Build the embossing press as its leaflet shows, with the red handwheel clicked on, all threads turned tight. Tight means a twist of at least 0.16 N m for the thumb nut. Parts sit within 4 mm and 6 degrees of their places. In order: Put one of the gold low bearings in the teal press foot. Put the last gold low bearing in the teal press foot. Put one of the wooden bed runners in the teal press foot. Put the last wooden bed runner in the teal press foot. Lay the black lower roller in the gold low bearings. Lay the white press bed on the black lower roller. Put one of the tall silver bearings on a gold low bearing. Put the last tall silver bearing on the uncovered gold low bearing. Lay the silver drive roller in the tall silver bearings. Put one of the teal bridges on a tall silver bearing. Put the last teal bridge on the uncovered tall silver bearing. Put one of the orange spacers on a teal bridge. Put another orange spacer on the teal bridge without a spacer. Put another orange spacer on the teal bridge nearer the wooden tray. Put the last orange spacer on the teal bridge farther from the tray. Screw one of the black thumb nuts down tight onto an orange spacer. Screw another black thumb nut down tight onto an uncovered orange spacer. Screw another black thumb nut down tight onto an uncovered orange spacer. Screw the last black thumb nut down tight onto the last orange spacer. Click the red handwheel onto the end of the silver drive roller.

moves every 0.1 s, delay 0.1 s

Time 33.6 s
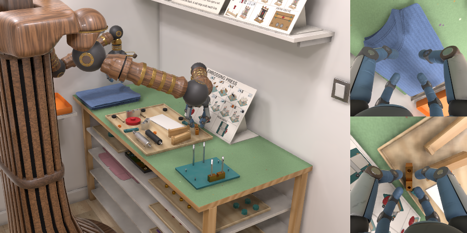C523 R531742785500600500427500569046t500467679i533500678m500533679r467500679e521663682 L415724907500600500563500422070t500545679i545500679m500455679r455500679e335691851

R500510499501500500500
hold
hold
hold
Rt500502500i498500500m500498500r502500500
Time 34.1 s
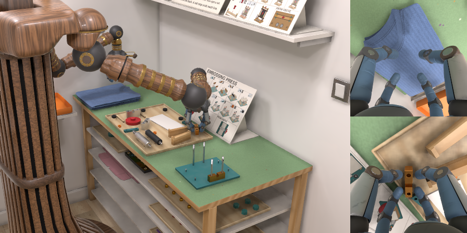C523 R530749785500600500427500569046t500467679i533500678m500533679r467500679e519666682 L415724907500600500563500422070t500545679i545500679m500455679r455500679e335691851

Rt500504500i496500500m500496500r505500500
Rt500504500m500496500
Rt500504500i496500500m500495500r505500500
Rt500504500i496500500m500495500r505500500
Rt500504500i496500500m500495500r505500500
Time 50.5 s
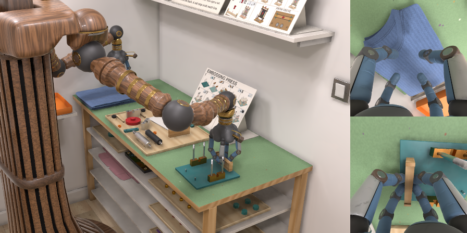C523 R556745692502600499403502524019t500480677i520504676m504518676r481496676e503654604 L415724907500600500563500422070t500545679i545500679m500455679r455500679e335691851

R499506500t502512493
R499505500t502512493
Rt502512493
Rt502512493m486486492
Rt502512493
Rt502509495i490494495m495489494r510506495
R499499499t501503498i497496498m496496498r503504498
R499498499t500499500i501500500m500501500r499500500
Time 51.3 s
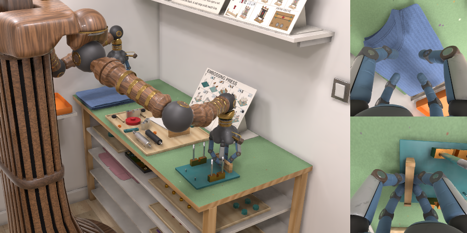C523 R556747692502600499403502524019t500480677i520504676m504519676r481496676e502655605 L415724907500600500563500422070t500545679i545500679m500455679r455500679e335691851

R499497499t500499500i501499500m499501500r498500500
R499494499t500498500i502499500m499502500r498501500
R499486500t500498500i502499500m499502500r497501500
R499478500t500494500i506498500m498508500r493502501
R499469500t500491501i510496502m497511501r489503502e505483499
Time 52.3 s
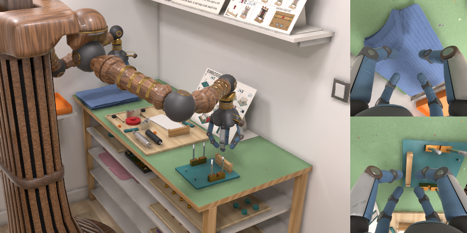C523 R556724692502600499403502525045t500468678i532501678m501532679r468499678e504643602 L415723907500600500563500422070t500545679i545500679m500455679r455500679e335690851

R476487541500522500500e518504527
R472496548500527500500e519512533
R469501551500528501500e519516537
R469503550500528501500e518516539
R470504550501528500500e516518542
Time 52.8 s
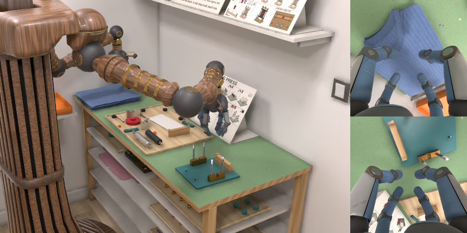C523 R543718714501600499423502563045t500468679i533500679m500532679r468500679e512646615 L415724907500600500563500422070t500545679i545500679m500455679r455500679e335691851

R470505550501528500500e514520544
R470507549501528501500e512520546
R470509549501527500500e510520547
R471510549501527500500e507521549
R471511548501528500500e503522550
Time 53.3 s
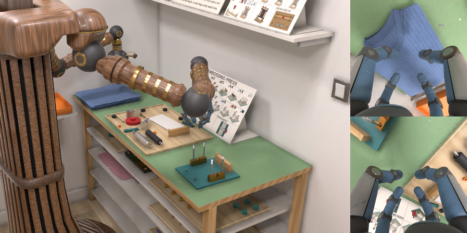C523 R527722743500600499467501594045t500468679i533500679m500532679r468500679e520656639 L415724907500600500563500422070t500545679i545500679m500455679r455500679e335691851

R471513548501528500500e500522550
R471515547501526500500
R473519543501524499500
R477522537501521499500
R485523522501514500500
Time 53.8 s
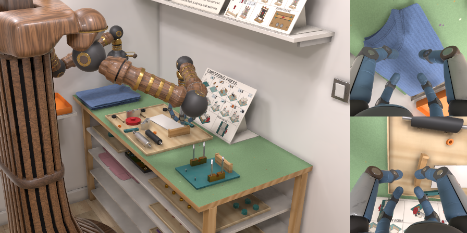C523 R511730770500600499518501598045t500468679i533500679m500532679r468500679e519668666 L415724907500600500563500422070t500545679i545500679m500455679r455500679e335691851

R494521508501506500500e495510508
R499512501
hold
hold
hold
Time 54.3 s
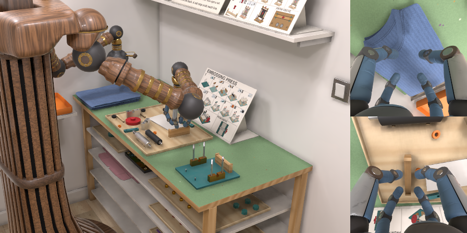C523 R507739776500600499531501595045t500468679i533500679m500532679r468500679e516673673 L415724907500600500563500422070t500545679i545500679m500455679r455500679e335691851

R500500498
hold
hold
R501500498
hold
hold
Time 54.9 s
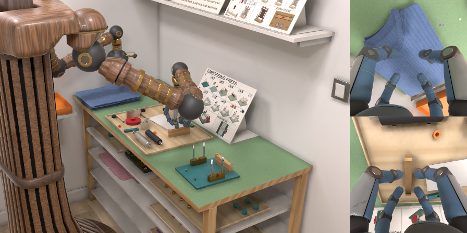C523 R507739776500600500531500595045t500468679i533500679m500532679r468500679e516674672 L415724907500600500563500422070t500545679i545500679m500455679r455500679e335691851

hold
R500509499
R500518499
R500519499501500500500
R499514499
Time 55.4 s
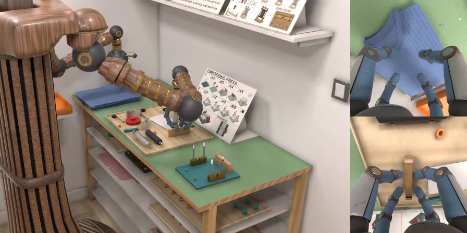C523 R507744776500600500531500595045t500468679i533500679m500532679r468500679e515675672 L415724907500600500563500422070t500545679i545500679m500455679r455500679e335691851

R500508498
R500502498
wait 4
R499499499
hold
hold
hold
Rt500505500i495500500m500494500r505500500
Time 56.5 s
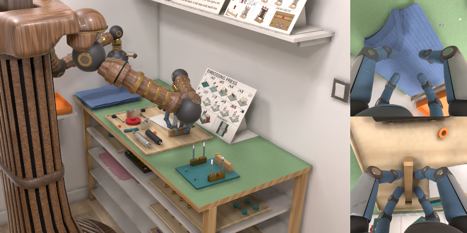C523 R507747776500600500531500595045t500468679i533500679m500532679r468500679e514678671 L415724907500600500563500422070t500545679i545500679m500455679r455500679e335691851

hold
Rt500505500i495500500m500494500r505500500
Rt500505500i495500500m500494500r506500500
Rt500505500i495500500m500494500r505500500
Rt500505500i494500500m500494500r506500500
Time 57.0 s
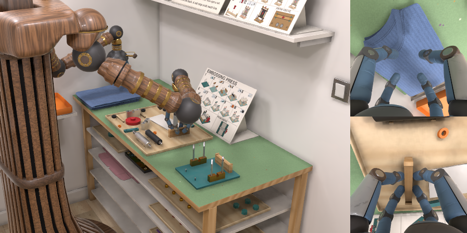C523 R507747776500600500531500595031t500475679i526500679m500525680r474500679e514678671 L415724907500600500563500422070t500545679i545500679m500455679r455500679e335691851

Rt500500499i494500500m500499499r501500500
Rt500505497i493499496m499491495r508501496
Rt500511494i486499491m499483490r515501491
Rt500515493i481499488m499478488r521501488
R500493499t500514493i482497490m498480489r519502489
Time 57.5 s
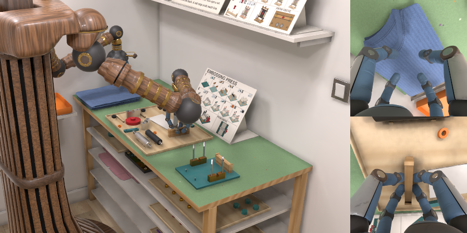C523 R507747776500600500531500595023t500478678i521503677m502520678r479497678e514678671 L415724907500600500563500422070t500545679i545500679m500455679r455500679e335691851

R500483499i485493492m494484492r516506492
R499473498i487490493m492486492r512510494e507487503
R499466496500501500500i487489493m491486492r512511494e509484502
R500465487500505500500
R500467472500511500500i487487493r512512493e504492479
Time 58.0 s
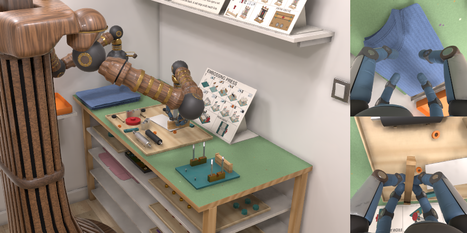C523 R507735775500600501532499595018t500480677i519505676m505517677r483494676e517673671 L415724907500600500563500422070t500545679i545500679m500455679r455500679e335691851

R499474457500517500500e506484463
R499485446500522500500i487485492m490485492r512513493e502486451
R499491440500524501500e499483445
R498492439499524502500i486484492m488485492r512515493e493488443
R499492439499524501500e486493443
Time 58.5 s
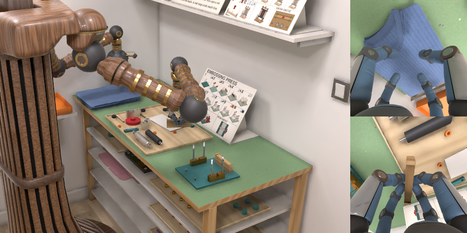C523 R507724748501600501565498576018t500480677i519505676m505517677r483495676e518666648 L415724907500600500563500422070t500545679i545500679m500455679r455500679e335691851

R499493439499525501500e485485442
R498493439499525501500e481485443
R498492439499524501500t501512493m487485491r513515492e472495443
R498492439499524501500e465501445
R498492439499525501500t501512493m486485491e460501447
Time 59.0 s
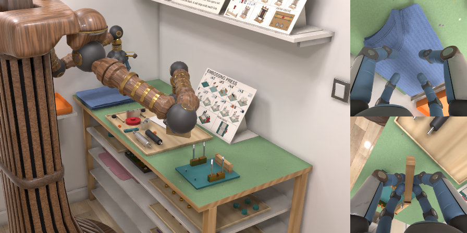C523 R506720715501600501592499539018t500480677i519505676m505518677r483495676e506661614 L415724907500600500563500422070t500545679i545500679m500455679r455500679e335691851

R500492439499525501500e456499449
R503492440499525501500e454497452
R508492441499526500500e453496457
R515491443499526500500e456495464
R522497455500522501500t501512493i487485492m485485491e472487476
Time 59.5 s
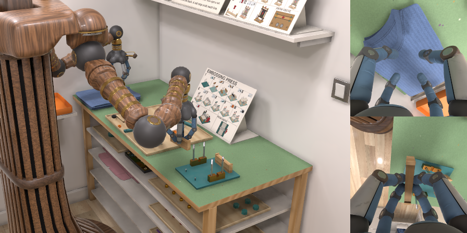C523 R509716682501600501600499491018t500480677i519505676m504518677r483495676e480660585 L415723907500600500563500422070t500545679i545500679m500455679r455500679e335691851

R527507474499515501500t501512493e496479489
R523516489499508500500t501512493e506487499
R511522497t501512493
R501525500t501512493
R498525500t501512493r513515493
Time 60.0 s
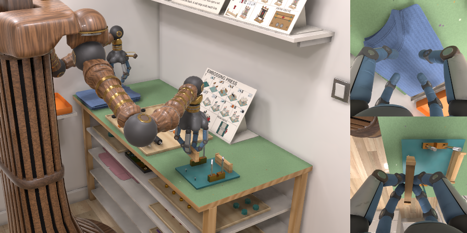C523 R519723672499600500596501471018t500480677i519505676m504518677r483495676e473656578 L415724907500600500563500422070t500545679i545500679m500455679r455500679e335691851

R498525500t502512493
R499525500t502513493
R499524500t502513492
R499522500t502513492i486484492e501502502
R499516499t502513492e505494500
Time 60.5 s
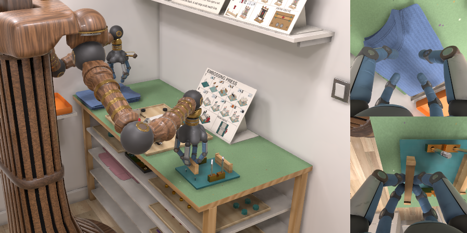C523 R519738672500600500596500471018t500480677i519505676m504518677r482495676e470663580 L415724907500600500563500422070t500545679i545500679m500455679r455500679e335691851

R499506499t502513492e504495500
Rt502513492
Rt502513492
Rt502513492
Rt502513492
Rt502513492
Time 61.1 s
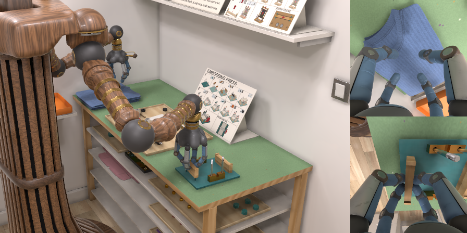C523 R519741672500600500596500471018t500480677i519505676m504518677r482495676e470661579 L415724907500600500563500422070t500545679i545500679m500455679r455500679e335690851

R499499501t502513492
Rt502513492
Rt502513492
Rt502513492
Rt502513492
R499500499t502513492
R499502498499496500500t502513492
R499504498499493499500t502513493
R499507499500495499500t502513493e504495500
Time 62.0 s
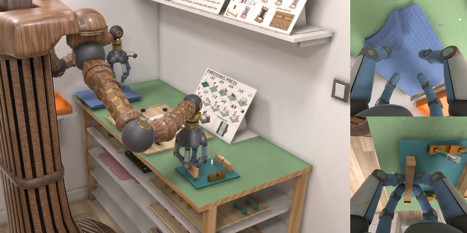C523 R519741672500600500596500474018t500480677i519505676m504518677r482495676e471661580 L415724907500600500563500422070t500545679i545500679m500455679r455500679e335690851

R499508500t502513492e507493501
R499505500t502513492e506494501
Rt502513492e503499502
R499499500t502513492
Rt502513492
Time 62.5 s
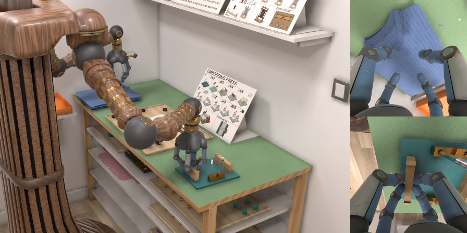C523 R519745672501600499598499478018t500480677i519505676m504518677r482495676e473659579 L415723907500600500563500422070t500545679i545500679m500455679r455500679e335690851

Rt502513492
R499503500t502513493e504498502
R499507500t502513493e507495503
R499505500t502513492e506495502
Rt502513492e503499502
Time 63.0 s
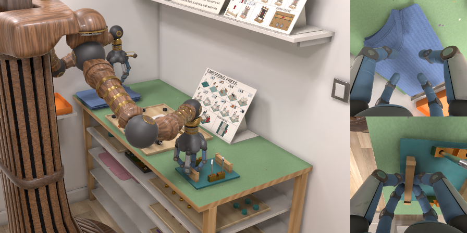C523 R519746672501600500598499478018t500480677i519505676m504518677r482495676e473658579 L415723907500600500563500422070t500545679i545500679m500455679r455500679e335690851

Rt502513492
Rt502513492
Rt502510495i489493494m494488493r510507494
R499499500t501503498i496496498m496496498r503504498e505495501
R499498500t500499500i501500500m500501500r499500500e508489501
R499497500t500499500i501499500r499500500e509486501
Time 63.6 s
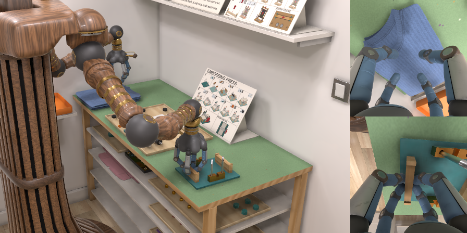C523 R519746672501600500598499478019t500480677i519506676m505518677r482495676e474656579 L415724907500600500563500422070t500545679i545500679m500455679r455500679e335691851

R499495500t500498500i502499500m499502500r498501500e509485501
R499487500t500498500i502498500m499502500r498501500
R499478499t500494500i507497500m498508500r492502501
R499470499t500486500i515495501m496517500r484504501
R499464499t500483501i518496502m497519501r481504502
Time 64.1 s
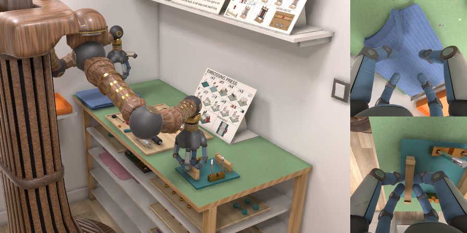C523 R519741672501600500598499478027t500475677i523505676m504522677r478495677e477648578 L415724907500600500563500422070t500545679i545500679m500455679r455500679e335690851

R499462500t500488501m498514501r486503502e506477498
R498463502500498500500t500495501i507499501m499507501r493502501
R493468513500487500500r497501501
R487475526500474501500i501499500
R482486537499463501500
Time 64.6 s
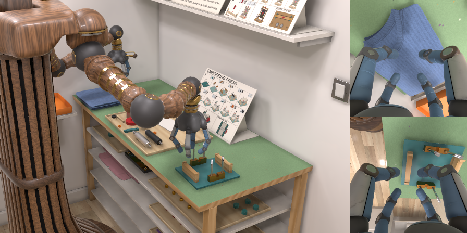C523 R517721674501600500599499486062t500459679i540501678m501540678r460499679e480637577 L415723907500600500563500422070t500545679i545500679m500455679r455500679e335691851

R478495544499456500500e541491531
R477500546500454500500e542493537
R476501546500454501500e542494541
R477502546500454501500e541497546
R477504546501454500500e538498550
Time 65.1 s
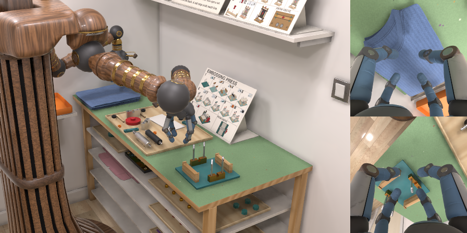C523 R506718698501600499577500564062t500459679i541500678m500541678r459499679e501632595 L415724907500600500563500422070t500545679i545500679m500455679r455500679e335690851

R476505546501454500500e536497553
R476506546500454501500
R477508546500454501500
R477509546501454500500
R477510546501454500500e521501564
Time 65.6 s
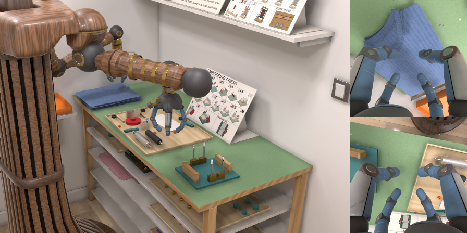C523 R493722724500600499497501600062t500459679i541500678m500541678r459499679e521631626 L415724907500600500563500422070t500545679i545500679m500455679r455500679e335691851

R476512546501454500500e517500566
R477513546501454500500e512500566
R478515544500455500500e508501564
R479518541501458500500e503504559
R482522535501464500500e499511549
